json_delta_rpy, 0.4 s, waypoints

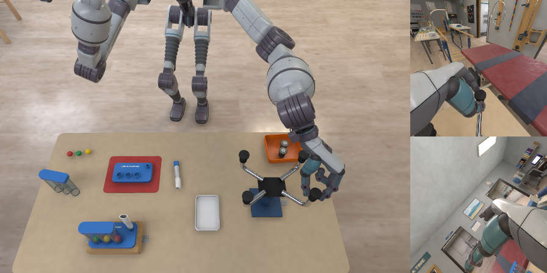R 738 -129 596, 75 64 17, 59 -76 27, 119, tips 21 -14 152, 30 130 154, 6 130 155. L 1078 589 235, 51 -8 -86, -16 -99 0, 9, tips 22 -36 153, 24 -75 155, 9 -55 79. Base. Camera 1459 322 1019, -56 -8 -82, -13 99 -1

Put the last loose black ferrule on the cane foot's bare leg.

{"right": {"position": {"x": -0.1, "y": 0.1, "z": 0.3}}, "left": {"position": {"x": 0.0, "y": 0.0, "z": -16.0}, "grip": 0.00, "thumb": {"thumb_x": 0.8, "thumb_y": -8.2, "thumb_z": -1.9}, "index": {"index_x": 0.8, "index_y": 7.7, "index_z": -2.6}, "middle": {"middle_x": 0.0, "middle_y": -0.1, "middle_z": 0.0}}, "base": {"forward": 0.7, "left": 0.3, "turn_left": 0.0}}
